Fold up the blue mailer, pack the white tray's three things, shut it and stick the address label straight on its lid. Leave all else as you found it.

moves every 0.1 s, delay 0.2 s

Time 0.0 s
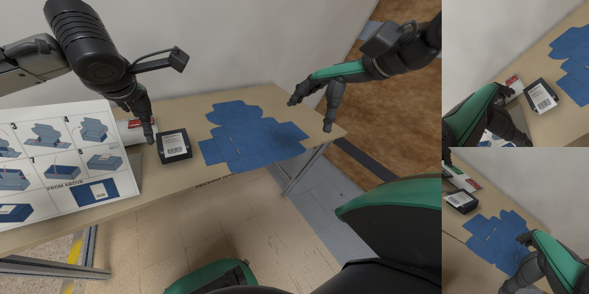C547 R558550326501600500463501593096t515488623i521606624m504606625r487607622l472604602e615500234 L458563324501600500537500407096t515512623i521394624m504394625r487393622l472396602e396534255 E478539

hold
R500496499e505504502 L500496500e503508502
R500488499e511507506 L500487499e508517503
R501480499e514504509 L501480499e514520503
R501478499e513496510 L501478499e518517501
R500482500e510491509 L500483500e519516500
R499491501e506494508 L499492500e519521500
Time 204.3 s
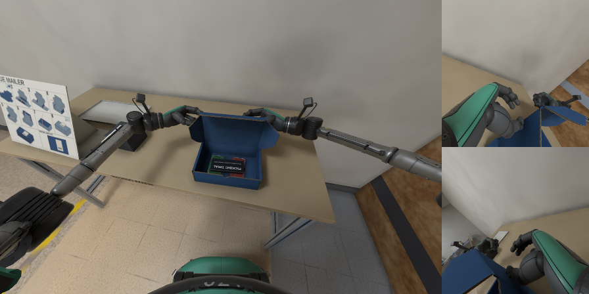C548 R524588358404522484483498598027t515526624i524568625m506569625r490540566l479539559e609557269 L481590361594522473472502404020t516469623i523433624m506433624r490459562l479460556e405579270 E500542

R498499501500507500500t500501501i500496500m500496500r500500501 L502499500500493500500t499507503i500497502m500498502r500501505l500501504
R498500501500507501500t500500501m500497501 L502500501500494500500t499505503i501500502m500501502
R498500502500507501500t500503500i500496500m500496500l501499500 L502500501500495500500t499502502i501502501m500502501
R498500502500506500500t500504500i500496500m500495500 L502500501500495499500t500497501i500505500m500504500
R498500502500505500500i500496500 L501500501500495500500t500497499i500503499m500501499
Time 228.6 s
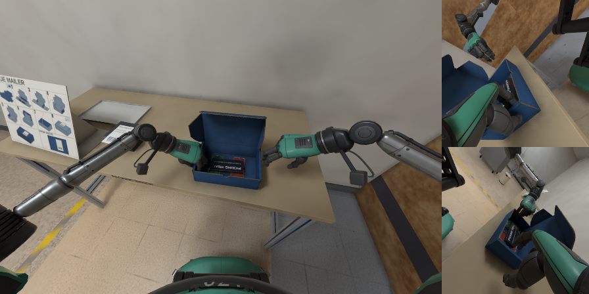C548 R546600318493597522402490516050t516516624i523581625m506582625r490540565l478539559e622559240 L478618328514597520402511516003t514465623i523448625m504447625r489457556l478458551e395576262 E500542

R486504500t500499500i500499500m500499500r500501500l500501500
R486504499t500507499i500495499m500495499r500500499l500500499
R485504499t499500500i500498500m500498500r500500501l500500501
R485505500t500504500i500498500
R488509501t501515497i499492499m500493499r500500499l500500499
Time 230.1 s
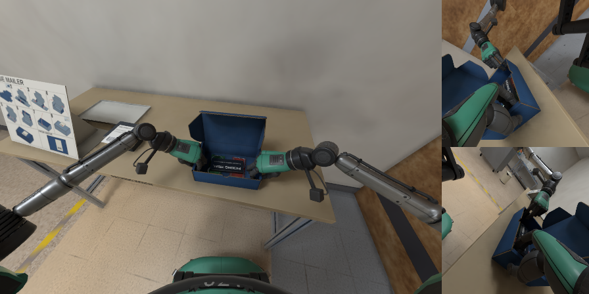C548 R535617317493597522402489516021t515530624i524565625m506566625r490540566l479539560e616571242 L477618328513597519402510516003t514465624i523448625m504447625r489457556l478458551e395576262 E500542

Rt500505500i500495500 L499501500t500501500i500499500m499499500
Rt500506500i500495500m500496500 Lt500501500i500499500m498499500
Rt500505500i500495500m500495500r500500499 Lt500501500i500499500m499498500
Rt500505500i500495500 Lt500502500i500498500m499498500
Rt500500499i500494500m500495500 Lt500505500i500493500m499493500r500501501l500501501
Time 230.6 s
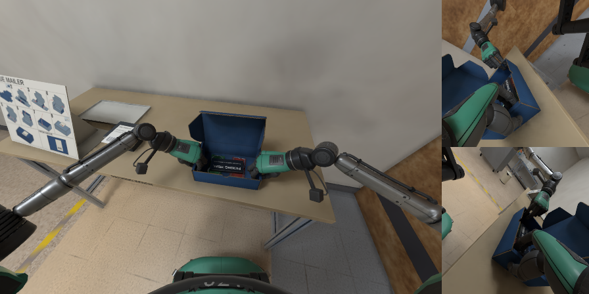C548 R535617317493597522402489516010t515534625i524559625m506561625r490540567l479539560e616571242 L477618328513597519402510516008t514468624i523445626m504445626r489457556l478458551e395576262 E500542

Rt501508498i499496499m500497499 Lt501508500i500488499m501489500r500501502l500500503
Rt502522491i498490495m500492495r500500498l500500498 Lt501505500i500489499r500502506l500501504
Rt504535483i497485492m499487492r500500497l500500497 Lt501502501i500494500m502495500r500501504l501502505
Rt505537480i496483491m499485491r500500497 L501498500i500497501m502498500r500501506
R500504500t505535482i496482492r500500497l501500497 L500490500t501500500r500501505l501500502
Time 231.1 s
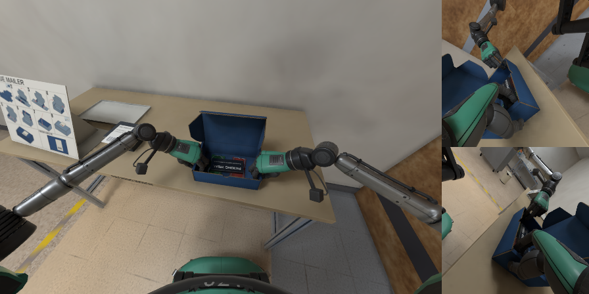C548 R535617317493597522402490516004t515537624i524556625m507557625r490540565l479539559e616571242 L477618328513597519402510516026t514475624i523433625m504433626r490459560l478459555e395576262 E500542

R500508500r500500497 L500481500t500501500i501499500m501498500r500501503l500500502
R500508499r500500497l501501498 L500476500t500502500i501499500r500500502
Rt503535481r500500497l500500498 L499476500m500498500
L495474501498498498500t500502500i500498500m500497500l501500501
Rt504535481r500501497l500500498 L490472502495496496500m500498500
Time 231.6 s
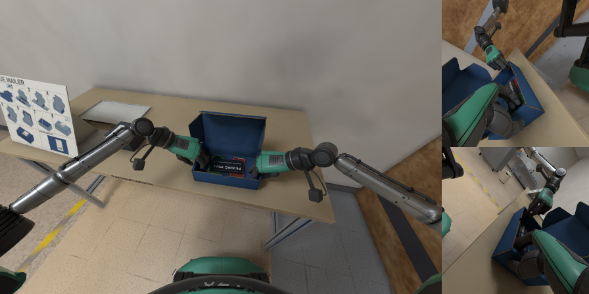C548 R535617318493597523402489516003t517538624i528555625m510556624r490540560l479540555e616571242 L477611328514597519402510516030t515476625i524431626m506431626r490460566l478460558e394574264 E500542

L482479503491493494500t500503500i500497500m500497500l501501501
L478488503490491492500
Rm495485492r499501499l500501499 L483496502493493494500
hold
R500508498 L500500501
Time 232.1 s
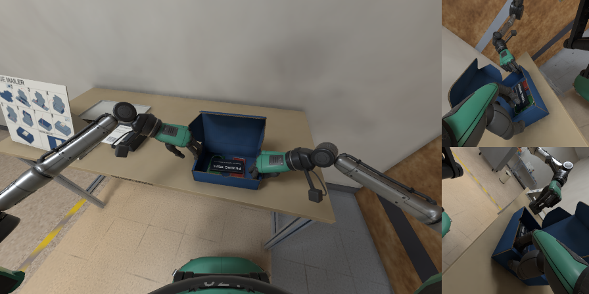C548 R535617318493597523402489516003t517538624i528556625m509556624r490541557l479540552e616571242 L470601329521597510402521505037t515479625i524427626m506427626r490460566l479461560e390571260 E500542

Rr500502499l500501499
hold
Rt506535482i492482491
L500500501499500500500
L501501501
Ri490481491
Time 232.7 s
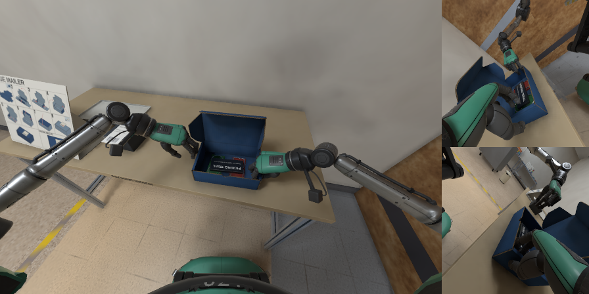C548 R535617318493597523402489516003t516538624i529555625m503556624r490543556l478541551e616571242 L470601329522597509402522503037t515479625i524427626m506427626r490460566l479461560e390571261 E500542

L500501501
hold
Ri491480490m502484492
hold
L495499502498497498500t500501500i500499500m500499500
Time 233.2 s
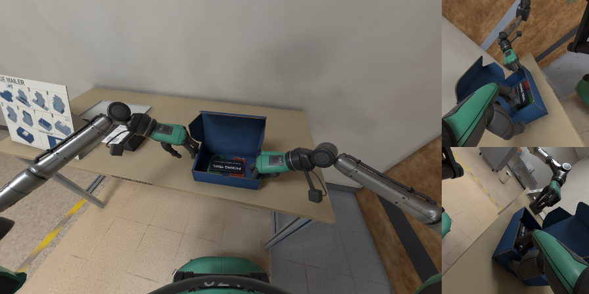C548 R535617318493597523402489516003t515538624i526555625m501556624r490543556l478541551e616571242 L470601329522597509402522503037t515479625i524427626m506427626r490460566l479461560e390571261 E500542

Ri497480491m505482490 L484497504493493494500
L477495507489490491500t500503500i500498500m500498500
L477494509487489490500e493495493
Rt507534482i499481491m502483491 L481495510487489490500t501503500i500497500m500498500
L485496511487488490500
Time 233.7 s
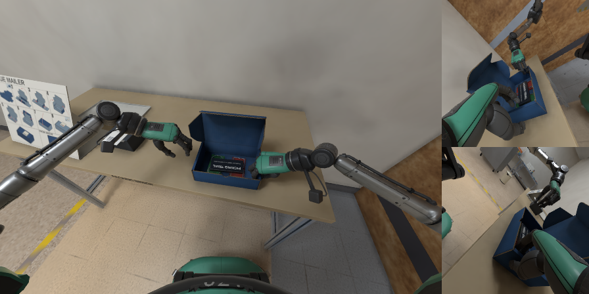C548 R535617317493597523402489516003t514538624i521556625m504557624r490543556l478541551e616571242 L463599331531595500406531488041t514481625i524425626m506425626r490460566l479461560e388570258 E500542

L488496512487488490500t500502500i500498500m500498500
Rm505482489 L490496513488488490500
L490497513488489490500t500502500i500498500m500498500
L491497514487489490500
Rt506534482m501484491 L491496514487489490500t500502500i500498500m500498500
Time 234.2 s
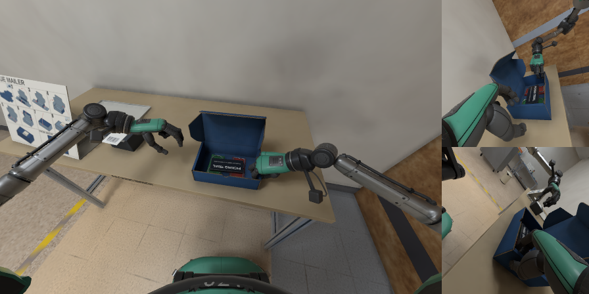C548 R535617317493597523402489516003t514538623i521556625m504557624r490543556l478541551e616571242 L457597336549586488417541462047t515484625i524422626m506422626r490460566l479461560e387571257 E500542

L491496514488488491500t500502500
L491496514488488491500t500502500i500498500m500498500
L492497514488488490500t500502500
L494497513487489490500t500502500i500497500m500498500
L495498513487489490500t500502500
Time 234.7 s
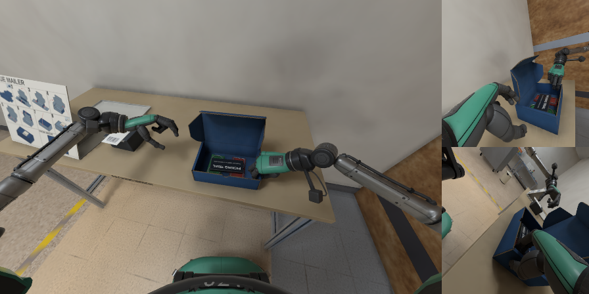C548 R535617317493597523402489516003t514539623i522556625m505557624r490543556l478541551e616571242 L453594342566573482435543438052t515487625i524420626m506420626r490460566l479461560e389572257 E500542

L497497514488488490500t500503500i499497500m500497500
L499498515488488490500
Rt505533483i498480491 L501497516488488490500t500503500i500497500m500496500
L504497518487488490500
L507498519487488490500t500504500i500496500m500496500
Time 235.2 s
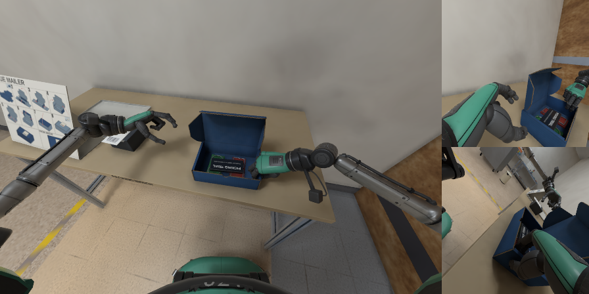C548 R535617318493597523402489516003t514539623i522556625m505557624r490543556l478541551e616571242 L452592349581556482456537418059t515490625i523416626m506416626r490460566l479461560e390574257 E500542

L510498518488489490500e504502504
Ri496479490 L512499518488489491500t500504500i500496500m500496500
L513499517488488491500
L514500517487488490500t500504500i500497500m500496500
L514501516487488490500
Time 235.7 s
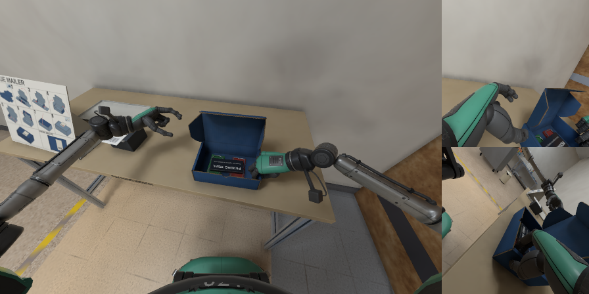C548 R535618318493597523402489516003t514539623i522556625m505557624r490543556l478541551e616571242 L458590358592538489479522405070t515495625i524410626m506410626r490460566l479461560e393576259 E500542

L514500516488488490500t500504500i500496500m500497500
L514501515488488490500
L511501512490490492500
hold
L501500503
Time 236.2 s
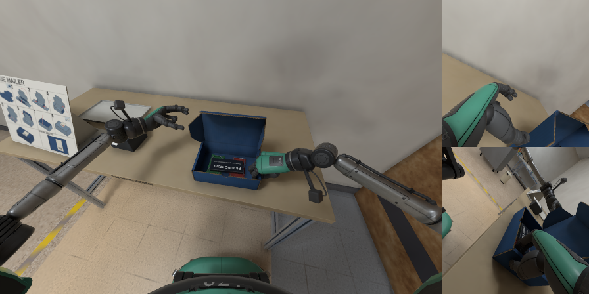C548 R535618318493597523402489516003t514539623i522556625m505557624r490543556l478541551e616571242 L465590366598521501501503400079t515500625i524406626m507407626r490460566l479461560e395578260 E500542

hold
hold
L503501498t500498500i500501500m500502500
Rt504533483 L507501496t500497500i499500500m500501499
L509501495t501485500i499506500m500507499r500500498l500500498
L509500496500501500500t500497500i500503500m500504500r501500500l500499500
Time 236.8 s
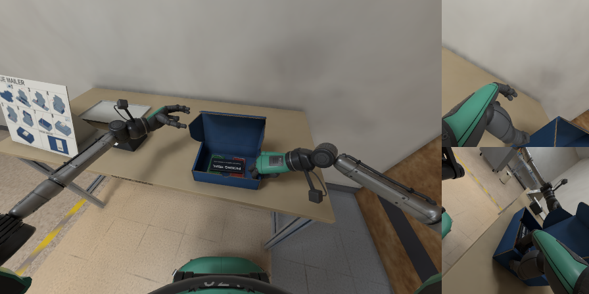C548 R535618318493597523402489516003t514539623i522556625m505557624r490543556l478541551e616571242 L466590366598520503502502400077t515499625i524406626m507408626r490460566l479461560e394578260 E500542

L508500496t500498499i501503499m500505500l500500501
L509500495499502500500t500500499i501502499m500504500r500500501l500500501
L512501493499505500500t500498500i500504500m500503500
L515501493500508500500t500496500m500502500
L516501494500513500500t500489500i500506501m500505500r500500498l501500498
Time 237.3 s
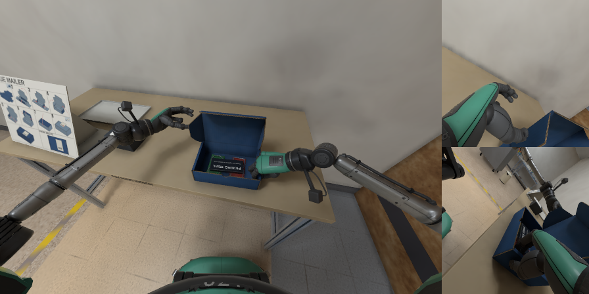C548 R535618318493597523402489516003t514539623i522556625m505557624r490543556l478541551e616571242 L470590363598521501500502400063t515492624i524412625m506415625r490460566l478461560e394578260 E500542

L515500496500518501500t500499500i501500500m500501500r499500500l501500500
L515500498500520501500t500503500i500502500r500500501e518497526
L516500498500520500500m500499500r500500501l500500501e520495527
L516500498500520500500t500504500
L516500497500519501500t501500500i500502500m500502500
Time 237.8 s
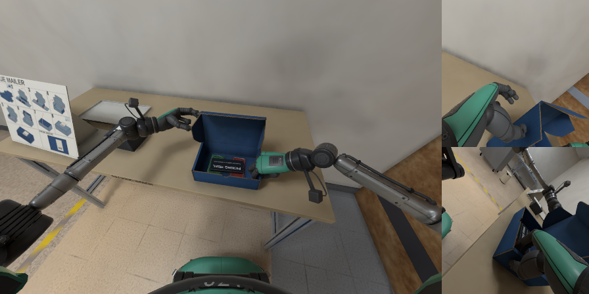C548 R535618317493597523402489516003t514539623i522556625m505557624r490543556l478541551e616571242 L478590359594521475474502404056t515487624i524416626m506417625r490460566l479461560e402578269 E500542

Rt503533484 L514500497500513501500t501497500i500501500m500501500
L511500497500507500500t501490499i500504499m500504499r500500498l500500499
L509501498t502478497i499510499m500510498r500500497l500500497
L507501498t502476496i499512499m500512498r500500497l501500497
L507501499t502477495i499512499m499511498r500500497l501499497
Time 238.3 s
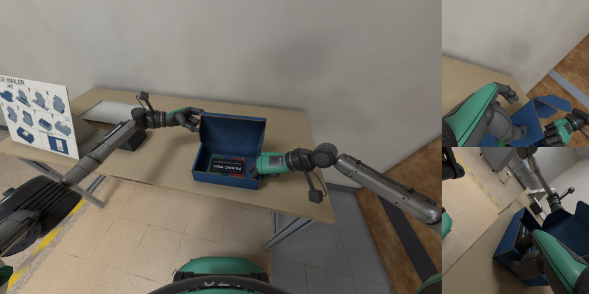C548 R535618317493597523402489516003t514538624i522556625m505557624r490543556l478541551e616571242 L484590356586521453452502412048t515483624i524420625m506420625r490460565l479461559e410576277 E500542

L506501499500499501500t500492499i500504500m500503500r500500497l501499497
L507501500t499514503i501499500m500496502r500500502l500500502
L506501500500498500500i501500501m500498503r500499504l500501504
L506501500500497500500t499514503m500499502
L505500500500495500500t500504501m500502500r500500502
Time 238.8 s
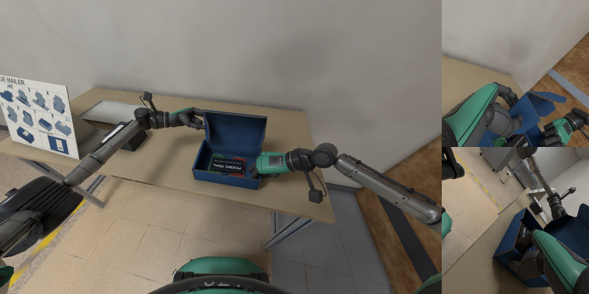C548 R535618317493597523402489516003t514538624i522556625m505557624r490543556l478541551e616571242 L487590355586522454452502412030t515474623i523429625m506428624r490460563l479461557e410577277 E500542

L504500500500494500500t501495499i500501499
L504501500500493500500t501488498i499503499m500504499r500500499l500500499
L504501501500493500500m500503499r500500498l500500498
L504500502499493499500i500503500r500500498
L503501502499493499500i500504499r500500498
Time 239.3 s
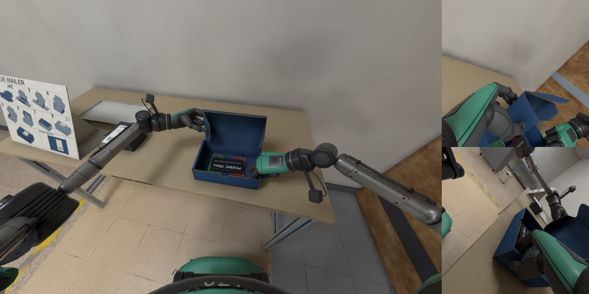C548 R535618318493597523402489516003t514538624i522556625m505557624r490543556l478541551e616571242 L489590355590522462461502408031t515477624i523430625m506431625r490460565l479461559e407579273 E500542

L503501502500492500500m500502500
L503500502500493500500
L503500502500494500500i500502500
L503501502500494500500t500496500
L503501502500495500500l500499499
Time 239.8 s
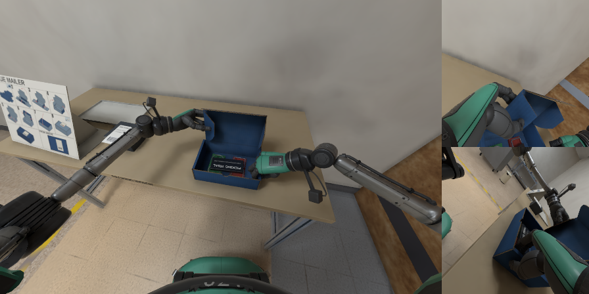C548 R535618318493597523402489516003t514538624i522556625m505557624r490543556l478541551e616571242 L491590356594521473472502404025t515474624i523433624m506433624r490460563l479461557e404580269 E500542

L502500502500497500500t500496500i500502500m500501500
Lt501495499m500502500
Lt501495499i500502500
Lt501495499i500503500m500502500
Lt501494499m500502500
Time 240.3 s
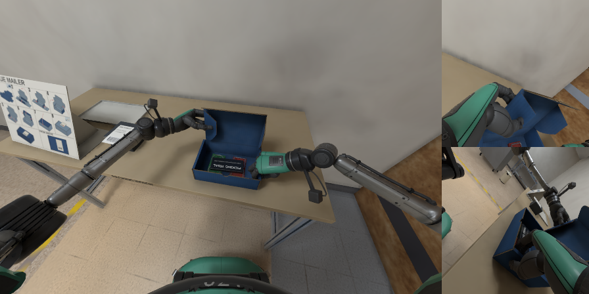C548 R535618318493597523402489516003t514538624i522556625m505557624r490543556l478541551e616571242 L491590357595521479478502403021t515471624i523434625m506435624r490460563l478460557e404580268 E500542

Lt501493498i500504499m500503499r500499499
Lt501491498i499505499m500504499
Lt501491498i499506499m500504499l501500499
Lt501491498m500504499r500500499
Lt501490497i499506498m500505498
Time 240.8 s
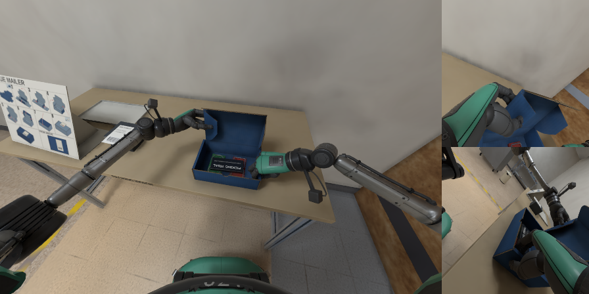C548 R535618317493597523402489516003t514538624i522556625m505557624r490543556l478541551e616571242 L491590357595521479478502403015t515467623i523437625m506438624r490459562l478460556e404580268 E500542

L500501501t501490497i499506498m500505498l500500499
Lt501490497i500506498m500505498r499500499
Rt502532484i497479489m500484492 Lt501491497i500506498m500505498
Lt500491497i499506499m500505499r500499498l500500499
Rm502483491 Lt501490496i499507498m499505498l500499498
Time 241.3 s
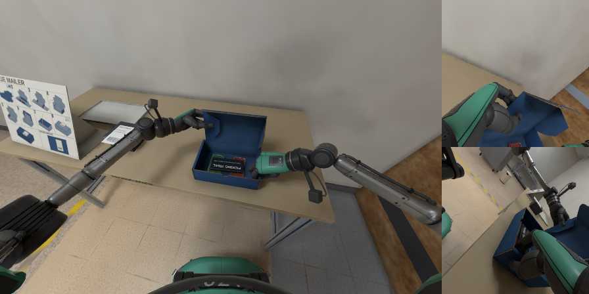C548 R535618317493597523402489516003t514538624i522556625m504557624r490543556l478541551e616571242 L491590357595521479478502403004t516461622i523441624m506442623r490459561l479460555e404580268 E500542

Ri495479489m505482489 L499501502t501488496i499508498m499506498r500499498
Rm502483490 Lt501486495i499508497m499507497
Rm499486493 Lt501484494i499509497m500507497r500500499l500500499
L499501501t501483493i498510497m500508497
Lt501482493m500509497
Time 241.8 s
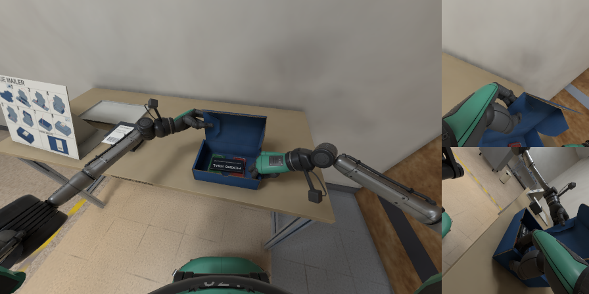C548 R535618318493597523402489516003t514538624i523556625m507556624r490543556l478541551e616571242 L491590357595521479478502403003t516461622i523443624m506443623r490458558l478459553e404580268 E500542

L499501501t501481492i498511496m499510496
Rm500485492 Lt501479491i498512495m499511495
L498501500500499500500t502477490i498513494r500499499e495497499
Rt503532484m501484491 L497501499500498500500t501488496i499507498m500506498r500500499
Rm502483490 L496501499t500500499i500499500m501500500r500501500
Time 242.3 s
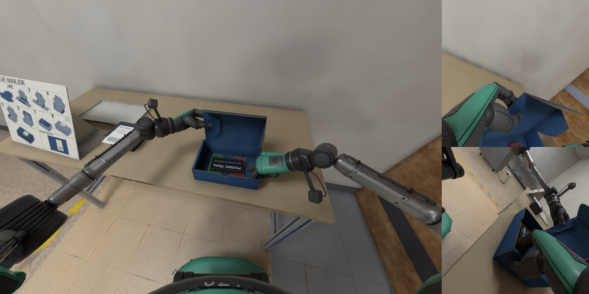C548 R535618317493597523402489516003t513538624i522556625m503556624r490543556l478541551e616571242 L491590357596521479478502402002t515461623i523444624m506444624r490458558l478459552e403580268 E500542

L496501500499498500500t500501500m500499500r500500501
Rm501484491 L496501500t500501500i499498500m500499500
Rm498488494 L497501499500498500500t500499500i500501500m499501499
L497500499500498500500t500498499i500501500m500501499
L497500499t499504499i500496499m500496498r500501501l500500501
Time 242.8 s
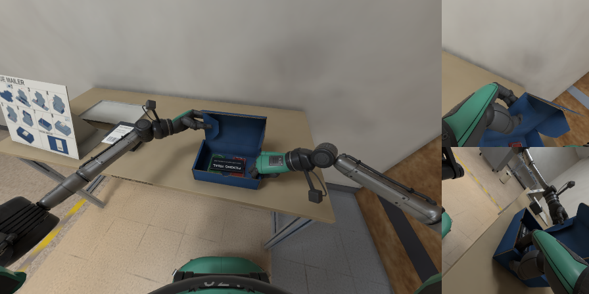C548 R535617317493597523402489516003t514538624i523556625m508556624r490543556l478541551e616571242 L490590356596521482481502402009t516465624i523440625m506440625r490458558l478459552e401579266 E500542

Rt503532484m498486493 L498500499t499507500i500492500m500493499r500502503l501501504
L498500499
L499501498t499508500i500494500m500494500r500502503l501501504
L500501498t500510500i500495500m500495501r500500502
Lt500510500m500496501r500500502l500500502
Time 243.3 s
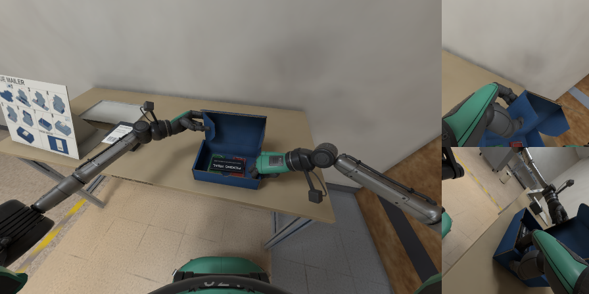C548 R535617317493597523402489516003t514538624i523556625m507557624r490543556l478541551e616571242 L489590355596521483483502402025t515473624i524432625m506433624r490460562l479460556e399579265 E500542

L500500499t500509501i500496501m500495501r500500502l500500502
L499500498500499500500i500497500r500500502
L499500498t500506500i500496500m500495500r500500502
L499501499t501504500i500497500
L500501499t501505500i500495500m500496500
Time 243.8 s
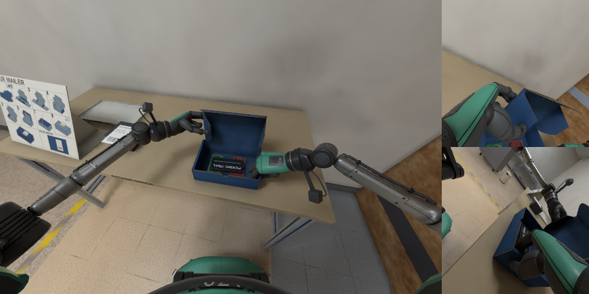C548 R535617317493597523402489516003t514538624i523556625m507557624r490543556l478541551e616571242 L488590354596521484483502401045t514486624i524426625m506425625r490460565l479461559e398579263 E500542

Rt504532484m498486492 L500501498m500497500
L500500498t501504500i500495500m500496500
Li500497500m500497500
R500505501 L499500499t500504500i500496500m500495500
R500502502 L499501498t499500500
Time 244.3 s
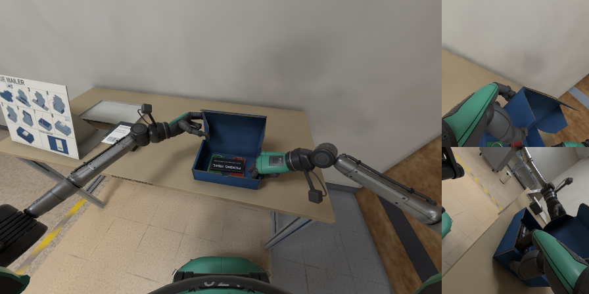C548 R535618317493597523402489516003t514538624i522556625m506557624r490543556l478541551e616571242 L488590353596521484483502401057t515492624i524419625m506420625r490460566l479461559e398579263 E500542

R500501503t502517494i499489496m500492497 L499501498t499500500i500495500m500495500
Rt499500500i500499500m500499500 Lt500499500
Rt500499500i500501500m500501500 L499500498t500502500i500495500m500496500
Rt499499499i499501499m499501499 Li500497500
Rt500501499i499499499m500499499 L499500497t500504500i500496500m500496500
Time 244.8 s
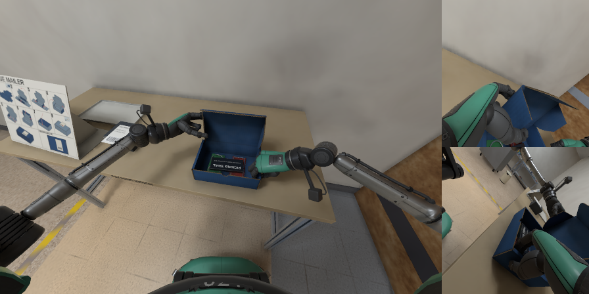C548 R535617318493597522402489516007t514536624i523558625m506558625r490543556l478541551e616571242 L487590352596521484483502401065t515493624i524413625m507413625r490460566l479461559e397579261 E500542

Rt500501500i499500500m500500499
Rt500494500i500506500m500506500r500499501l500499501 L500500498
Rt501493500i501508500m500508500r500499502
Rt501494500m500506501r500498506l500499504
Rt501498501i501501501m500501501r500499504l501499503
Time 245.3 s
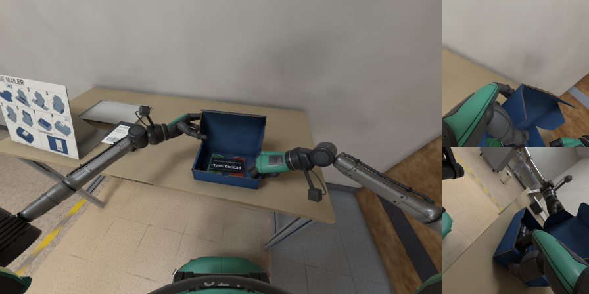C548 R535618318493597522402490516017t514531624i523563625m506563624r490542557l478541551e616572242 L487590350596521484483502401073t515497624i524409625m507409625r490460566l479461559e396579260 E500542

Rl501499506
Rr500498503
Rr500498503l501500504
R500499499r500499503l500500502 L500499499
Rl500500501
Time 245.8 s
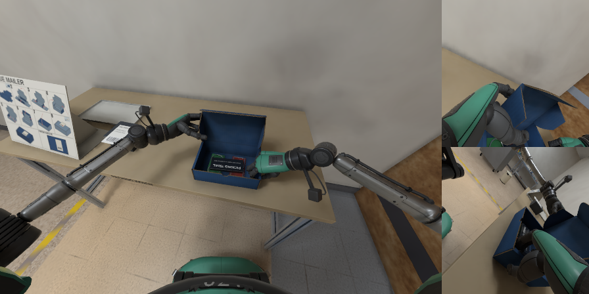C548 R535618318493597522402489516020t515529625i524564626m506564625r490539563l479539559e616572242 L487590351596521484483502401073t515497624i524409625m507409625r490460566l479461559e396579260 E500542

R500499499r500501501 L500499499
Rr500501501
Rr500501501
hold
Rt500499500i500502500m500502500r500500501 Lt500502500i500499500m500498500
Rt500497500i500503500m500503500 L500500499t500503500i500497500m500497500
R500499499t500499500i500501500m500501500 L500500498t500502500i500499500m500499500
R500492499t500497500i500503500m500502500 L499500497t500504500i500496500m500496500
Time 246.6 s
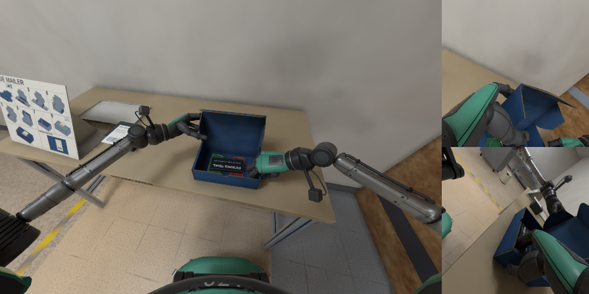C548 R535617318493597522402489516023t515528625i524566626m506566625r490540566l478539559e616571242 L487590350596521484483502401076t515499624i524408626m507408625r490460566l479461559e396579260 E500542

R500483500t500499500i500501500m500501500 L499500497t500502500i500498500m500498500
R500477501t500497500i500503500m500503500 L499500497t500505500i500495500m500495500
R500475500t501499500i500501500m500501500 L497500498
R504472499499501501500t501495500i500505500m500505500 L486499501501500505500
R510470499498502502500t500499500i500501500m500501500 L472498504502500511500
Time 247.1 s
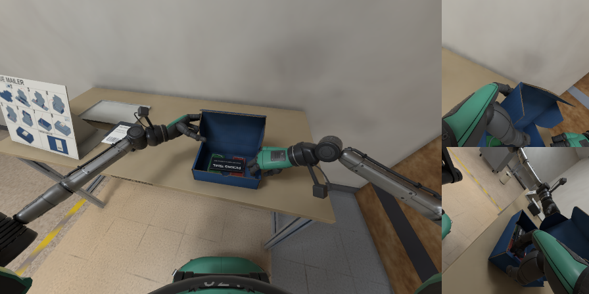C548 R535610317493597522402490516029t515525625i524569626m506569625r490540566l478539559e617569243 L487590349596521484483502401087t515505624i524402626m507402625r490460566l479461559e395579259 E500542

R526477498495506503500t500494500i500506500m500506500 L463496506503500515500
R540488497491509505500t500499500i500501500m500501500 L463496505502500516500
R543496502489511507500t500494500i500506500m500506500 L468495505502500517500
R535498508489511508500t500499500i500501500m500501500 L474492506503500518500
R524500514488512508500t500494500i500506500m500506500 L484480509502501519500
